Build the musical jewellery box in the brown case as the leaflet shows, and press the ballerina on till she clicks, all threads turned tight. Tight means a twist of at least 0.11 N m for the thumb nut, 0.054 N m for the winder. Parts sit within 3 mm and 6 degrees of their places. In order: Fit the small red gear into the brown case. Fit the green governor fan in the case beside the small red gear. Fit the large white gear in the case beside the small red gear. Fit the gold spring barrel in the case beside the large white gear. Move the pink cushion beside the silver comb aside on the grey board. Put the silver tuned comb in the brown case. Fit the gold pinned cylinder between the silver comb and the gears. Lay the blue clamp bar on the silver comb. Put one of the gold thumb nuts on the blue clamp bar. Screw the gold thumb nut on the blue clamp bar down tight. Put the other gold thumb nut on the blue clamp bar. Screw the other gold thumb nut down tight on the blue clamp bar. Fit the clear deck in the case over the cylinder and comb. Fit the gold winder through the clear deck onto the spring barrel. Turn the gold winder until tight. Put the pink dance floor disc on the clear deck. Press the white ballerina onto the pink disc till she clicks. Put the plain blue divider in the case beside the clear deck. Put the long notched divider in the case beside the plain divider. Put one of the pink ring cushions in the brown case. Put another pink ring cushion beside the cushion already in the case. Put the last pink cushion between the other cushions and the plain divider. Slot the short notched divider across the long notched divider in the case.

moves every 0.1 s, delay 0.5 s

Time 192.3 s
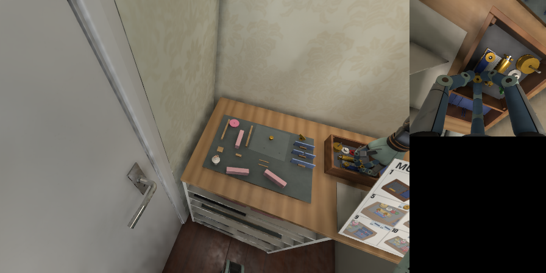C555 R649656326499600500535501594013t500485646i512508646m487507646e600544275

R500503500
R500503500
R500503500
hold
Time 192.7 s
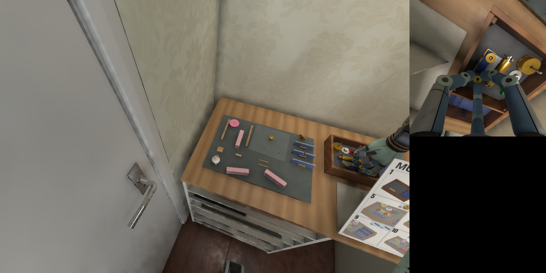C555 R649656326499600500535501594013t500485646i512507646m487508646e600544275

hold
R500501500500525500500t500509496i491494495m510494495
R500500500500549500500i490494495
R500500500500559500500
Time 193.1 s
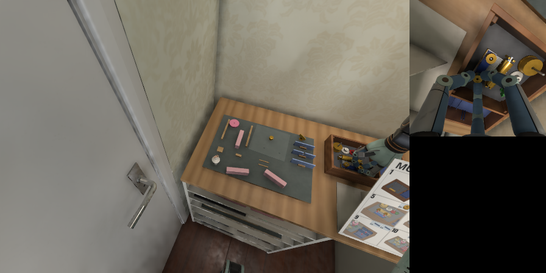C555 R649658326500600500535500594013t500485646i512507646m487508646e601545275

R500500500500560500500
R500500500500559500500i489495494
R500500500500555500500
R500500500500534500500
R500500500500508500500t500507497i492496496m507495496
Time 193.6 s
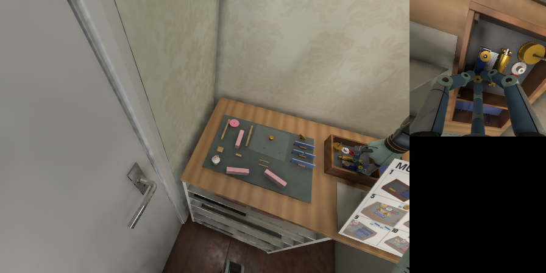C555 R649658326500600500566500575013t500486646i513507646m487508646e601545275

R500499500500478500500t500502499i497498499m503498499
R500498500500453500500t500499500i501500500m499501500
R500497500500442500500t500497500i503501500m498502500
R500497500500440500500t500497500m498502500
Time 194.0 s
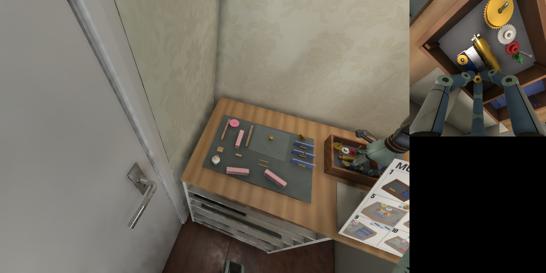C555 R649658326500600500600500492013t500486646i512507646m488508646e601545275

R500500500500440500500
R500502500500445500500t500505500i496498500m503497500
R500503500500468500500t500505500i496498500m503497500
R500502500500495500500t500505500m503497500
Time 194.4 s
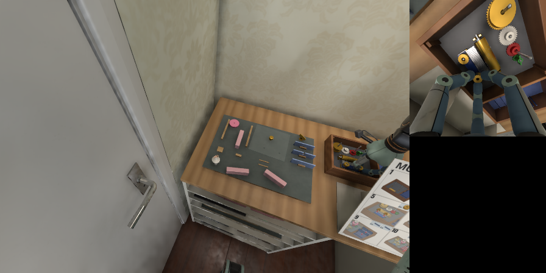C555 R649657326500600500597500523015t500485647i513508647m486508646e601544275

R500501500500523500500t500502499i498499499m502499499
R500501500500544500500t500505497i494496497m506497497
R500501500500556500500t500509495i490494494m510494494
R500501500500559500500i489494494m510493494
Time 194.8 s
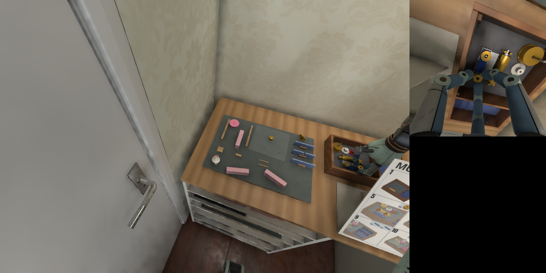C555 R649657326500600500540500592016t500484647i514508646m486509646e601544275

R500501500500560500500
R500500500500556500500m508492495
R500500500500535500500i489495494
R500500500500509500500t500506497i492497496m506494496
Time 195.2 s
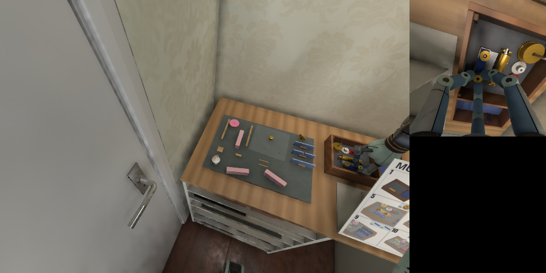C555 R649657326500600500566500575015t500485647i513507647m487509646e601544275

R500499500500477500500t500502499i497499499m502498499
R500498500500453500500t500499500i501500500m499501500
R500498500500442500500t500497500i503501500m498503500
R500498499500441500500t500497500i503500500
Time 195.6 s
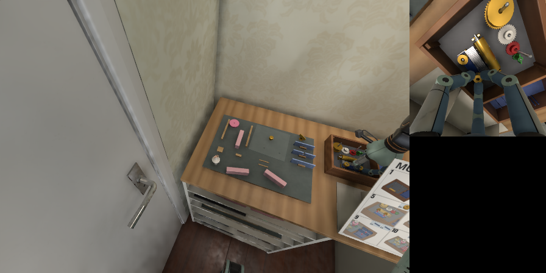C555 R649658326500600500600500499013t500486646i513507646m488509646e601544275

R500500500500440500500m499502500
R500502500500445500500t500505500i496498500m502497500
R500502500500467500500t500505500
R500502500500494500500t500505500
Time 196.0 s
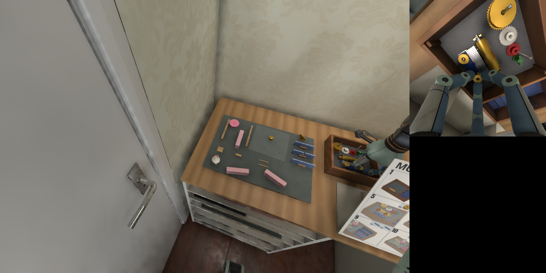C555 R649657326500600500594500533016t500484647i514508647m486508646e600544275

R500501500500523500500t500502499i498499499m501499500
R500501500500545500500t500505497i494497496m505497497
R500501500500556500500t500508496i490495495m509494495
R500501500500559500500t500509496i488494494m510494494
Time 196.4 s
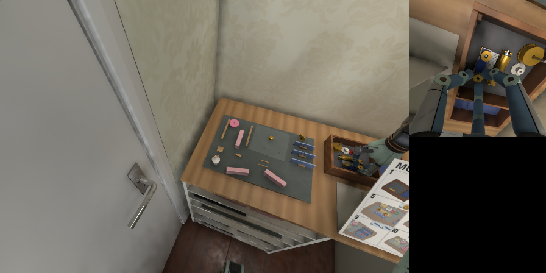C555 R649657326500600500546500589019t500483647i515508646m485510646e600544275

R501500500500560500500
R501500500500556500500
R501500500500535500500
R500500500500509500500t500506497i491497496m507496497
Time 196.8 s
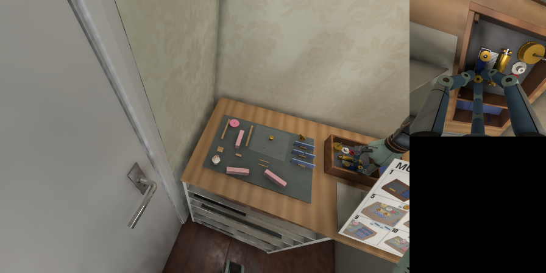C555 R649658326500600500566500575015t500486647i514507647m486509646e601544275

R500499500500478500500t500502499i497499499m502499499
R500498500500453500500t500499500i501500500m499501500
R500497500500443500500t500497500i503501500m498502500
R500498500500440500500t500497500i503501500m498502500
